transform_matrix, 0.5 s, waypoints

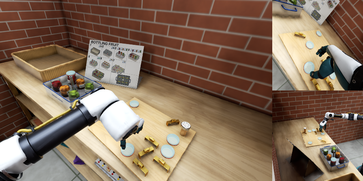R 415 -713 95, 0 0 -100, 100 5 0, 68, tips 15 5 125, 24 88 125, 6 88 125, -10 40 66, -22 39 60. Base. Camera 112 -816 525, 80 20 -56, 27 -96 4
matrix: -0.049 0.999 -0.003 0.415 0.999 0.049 -0.001 -0.713 -0.001 -0.003 -1.000 0.095; gripper: 0.068; thumb: 0.015 0.005 0.125; index: 0.024 0.088 0.125; middle: 0.006 0.088 0.125; ring: -0.010 0.040 0.066; little: -0.022 0.039 0.060
base: 0.000 0.000 0.000

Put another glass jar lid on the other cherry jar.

matrix: -0.050 0.999 -0.005 0.408 0.999 0.050 -0.002 -0.721 -0.002 -0.005 -1.000 0.076; thumb: 0.015 0.005 0.124; middle: 0.006 0.089 0.125; little: -0.022 0.040 0.059
